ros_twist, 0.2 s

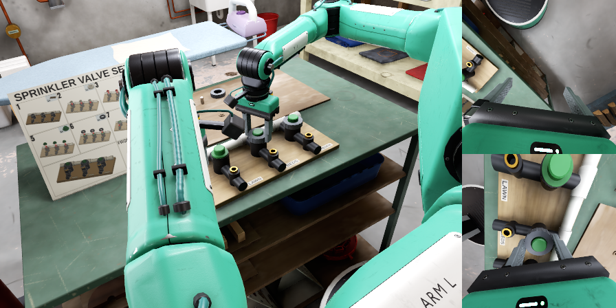R 523 -135 83, 0 0 -100, 97 -25 0, 56. L 500 286 240, 0 0 -100, 0 100 0, 110. Base. Camera 255 620 629, 34 -72 -61, -93 -37 -8

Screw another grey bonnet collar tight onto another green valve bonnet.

right_twist: {linear: {x: 0.000, y: 0.000, z: 0.000}, angular: {x: 0.02, y: 0.00, z: -1.94}}
right_gripper: {position: 0.047}
left_twist: {linear: {x: 0.000, y: 0.000, z: 0.000}, angular: {x: 0.00, y: 0.00, z: 0.00}}
left_gripper: {position: 0.110}
cmd_vel: {linear: {x: 0.000, y: 0.000}, angular: {z: 0.00}}
